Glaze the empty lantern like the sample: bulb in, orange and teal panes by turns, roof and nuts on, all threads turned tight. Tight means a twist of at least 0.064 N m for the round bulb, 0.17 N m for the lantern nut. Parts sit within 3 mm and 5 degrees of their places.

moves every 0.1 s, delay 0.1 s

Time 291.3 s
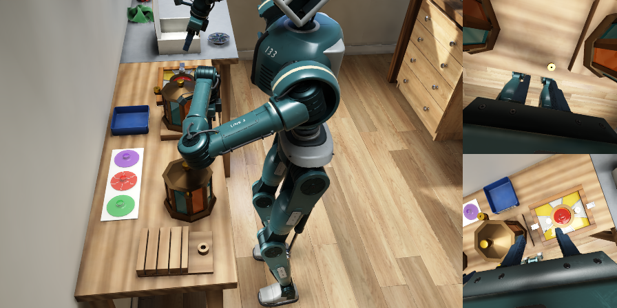C543 R460691612461592503507500600060e535653661 L483728527500600498495502600038e480681453

L500539509
L500537502
L500529500501500500500
L500520500
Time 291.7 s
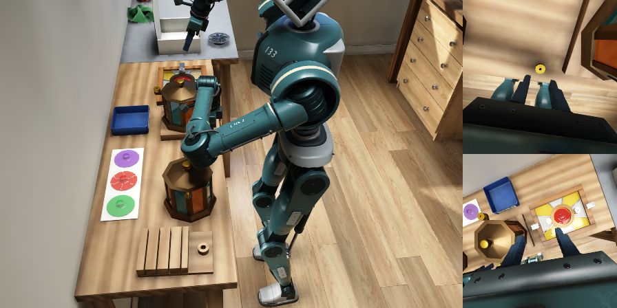C543 R460691612461592503507500600060e535653661 L483743533500600499498501600038e482688458

L500510500
hold
hold
hold
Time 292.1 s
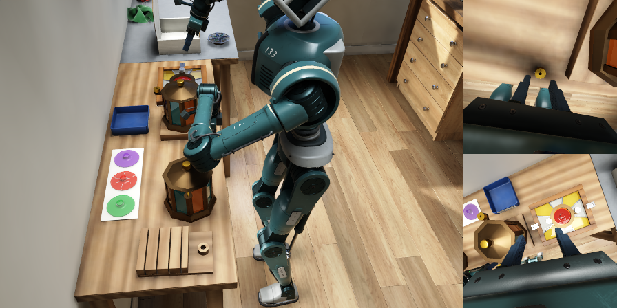C543 R460691612461592503507500600060e535653661 L483748533500600500498500600038e483690458

hold
hold
hold
L499500500
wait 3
L496505500500502500500
L494511500500503500500
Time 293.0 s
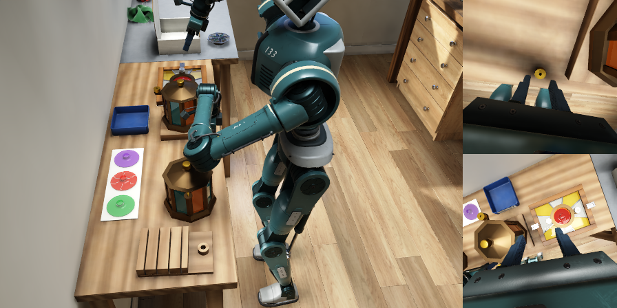C543 R460691612461592503507500600060e535653661 L483748533500600500498500600038e483690458

L494515500
L496514500500502500500
L498512500
L500510500
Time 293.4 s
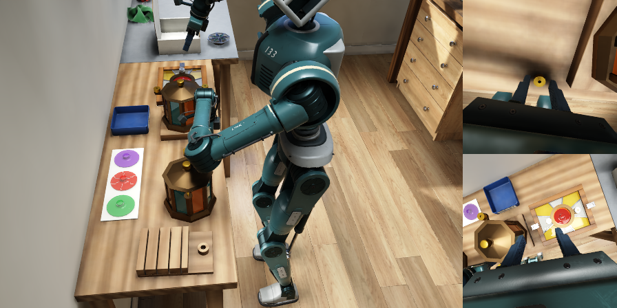C543 R460691612461592503507500600060e535653661 L481753533500600500502500600038e484692458

L501507500
hold
hold
L499499500500500500493
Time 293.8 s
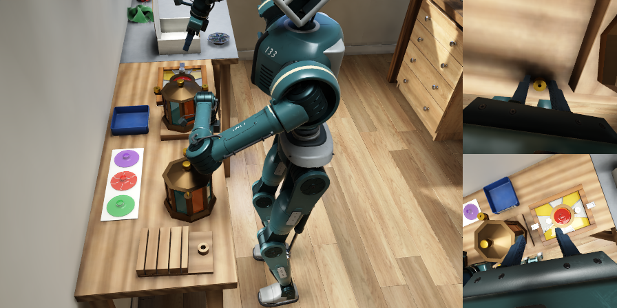C543 R460691612461592503507500600060e535653661 L481756533500600500503500600038e484693458

hold
L500500500500500500493
hold
L500500500500500500493
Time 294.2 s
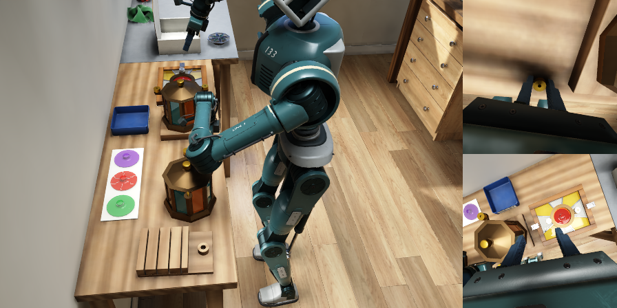C543 R460691612461592503507500600060e535653661 L480756533500600500502500600026e484693458

hold
L500500500500500500493
hold
hold
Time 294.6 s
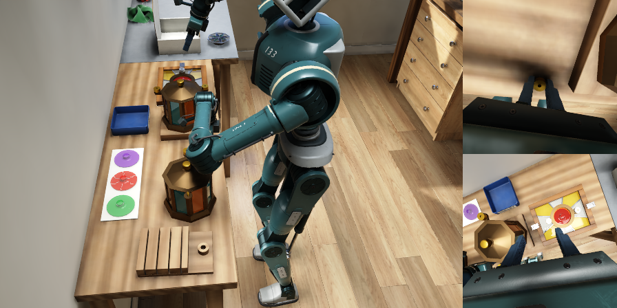C543 R460691612461592503507500600060e535653661 L480756533500600500503500600023e484693458

hold
L500489499
L499476497500498500500
L498463492500488500500
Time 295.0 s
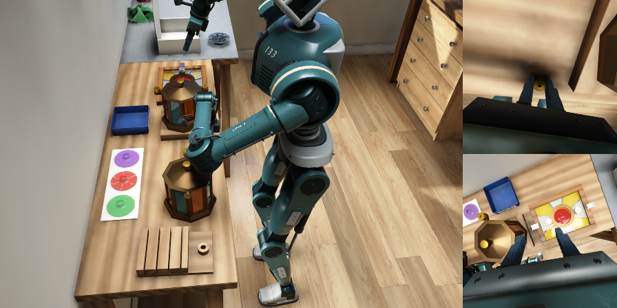C543 R460691612461592503507500600060e535653661 L481755533500600500503500600022e484692458

L498456487500478499500
L498452482499470499500
L498451479499466499500e497483482
L497450478499464499500e496480482
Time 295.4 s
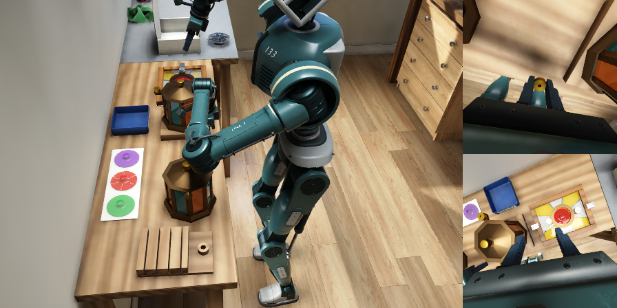C543 R460691612461592503507500600060e535653661 L480737528500600500475500597022e482687453

L497451477499464499500e494469480
R500500500 L497455472499463499500e496460475
L497460467499462499500e502462469
L496471459499466498500e512478461
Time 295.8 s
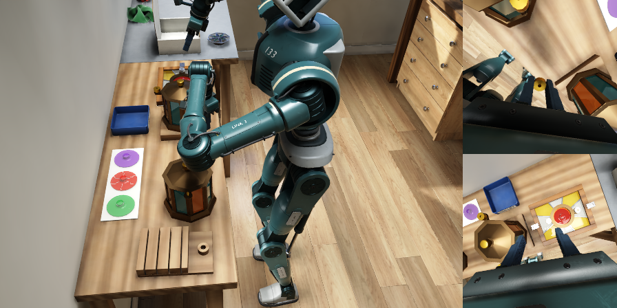C543 R460691612461592503507500600060e535653661 L479719520499600500434499576022e481674443

L495483451499471499500e521489456
L493493447499475499500e528494453
L494498446499476500500
L494501446499477500500
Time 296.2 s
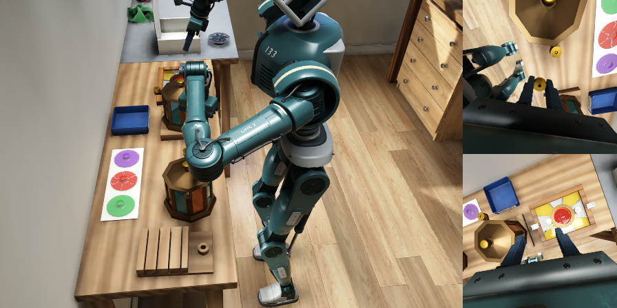C543 R460691612461592503507500600060e535653661 L477708499500600500406500533022e488668425

L494501446500477500500
L494500446500477499500
L494500446499477500500
L493500446499477500500
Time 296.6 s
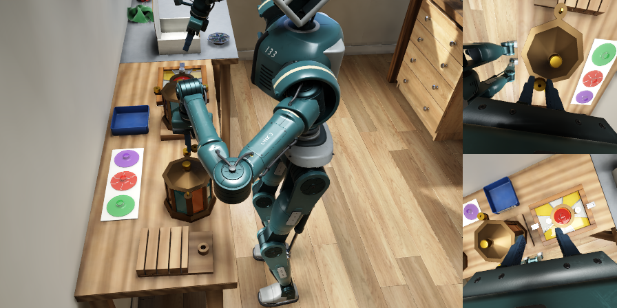C543 R460691612461592503507500600060e535653661 L474708476500600501400500500022e505666408

L493500448499478500500
L495500453499480500500
L496501462499484500500
L497504476500490500500
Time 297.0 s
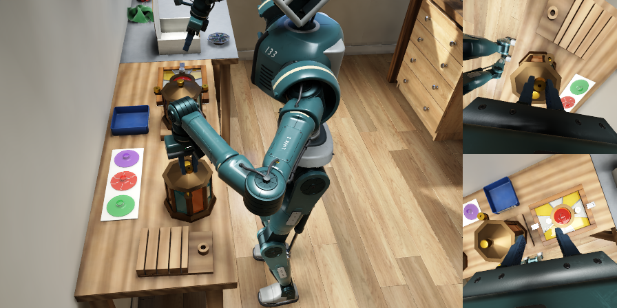C543 R460691612461592503507500600060e535653661 L472708457500600500404500472022e521663398

L498508488500495500500
L499507496
L500503499
L500500500500500500500
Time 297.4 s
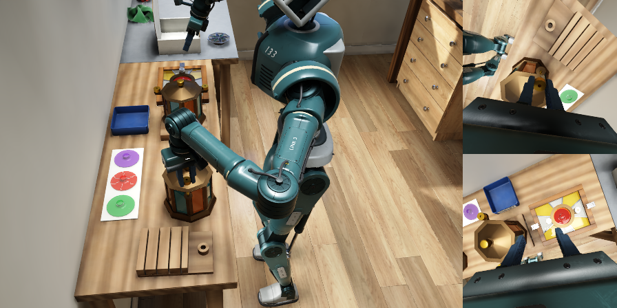C543 R460691612461592503507500600060e535653661 L471710447500600500409500459022e526662396

L500500500
hold
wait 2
L500507498500496500500
L500514497499493500500
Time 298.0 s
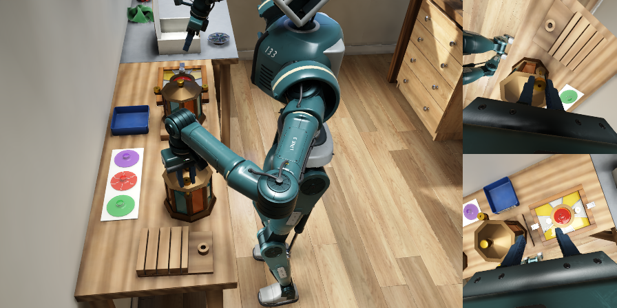C543 R460691612461592503507500600060e535653661 L471711447500600500409500459022e526662396

L500516497499494500500
L500514499
L500510500
L500506500
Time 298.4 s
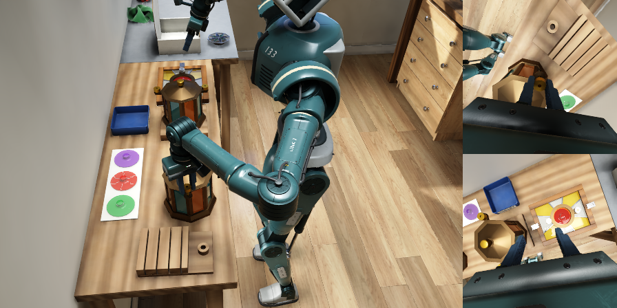C543 R460691612461592503507500600060e535653661 L471716446500600499412500452022e527664396

L500504500
L500504500
L500504500
L500503500
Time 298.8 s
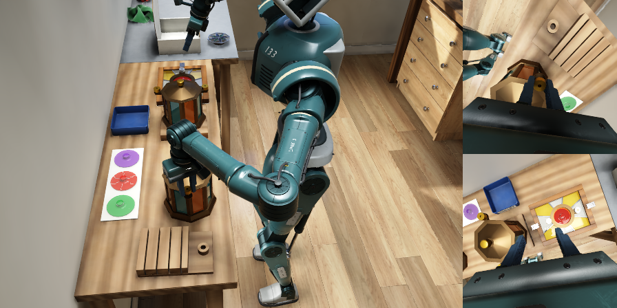C543 R460691612461592503507500600060e535653661 L471719446500600499412499453022e527665396

L500503500
hold
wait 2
L500501500
L500503500
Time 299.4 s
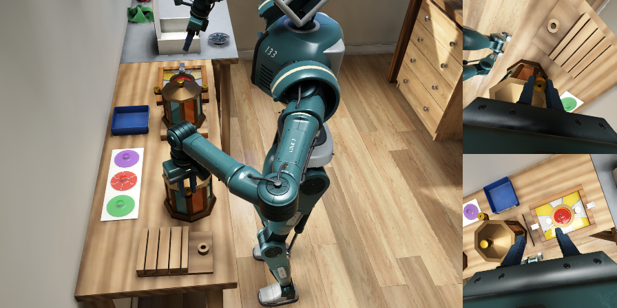C543 R460691612461592503507500600060e535653661 L471720446500600499412499453022e527665396

L500504500
L500503500500503500500
L499501499500519501500
L500501499500537501500e501495499
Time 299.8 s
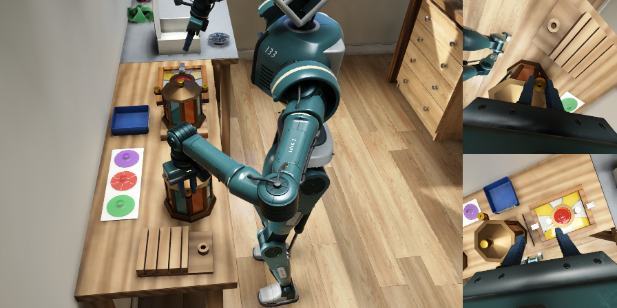C543 R460691612461592503507500600060e535653661 L471721447500600499411500454022e527665396

L500501499500551501500
L500501500500557501500
L500501500500559501500
L500501500500560502500
